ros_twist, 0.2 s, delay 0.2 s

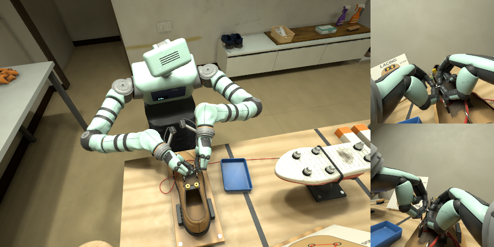R 722 13 114, 43 75 -51, 83 -10 55, 0, tips 15 31 90, 16 44 91, 6 37 57. L 721 24 116, 44 -39 -81, -89 -7 -45, 0, tips 14 -31 90, 16 -43 92, 5 -36 57. Base. Camera 1032 -52 705, -67 10 -74, 21 98 -6

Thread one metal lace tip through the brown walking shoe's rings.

right_twist: {linear: {x: 0.001, y: 0.001, z: -0.002}, angular: {x: 0.00, y: 0.00, z: 0.00}}
right_gripper: {position: 0.000}
right_thumb: {thumb_x: 0.000, thumb_y: 0.000, thumb_z: 0.000}
right_index: {index_x: 0.000, index_y: 0.000, index_z: 0.000}
right_middle: {middle_x: 0.000, middle_y: 0.000, middle_z: 0.000}
left_twist: {linear: {x: 0.000, y: 0.000, z: 0.000}, angular: {x: 0.00, y: 0.00, z: 0.00}}
left_gripper: {position: 0.004}
left_thumb: {thumb_x: 0.000, thumb_y: 0.023, thumb_z: 0.003}
left_index: {index_x: -0.005, index_y: -0.025, index_z: -0.001}
left_middle: {middle_x: 0.000, middle_y: 0.000, middle_z: 0.005}
cmd_vel: {linear: {x: 0.000, y: 0.000}, angular: {z: 0.00}}
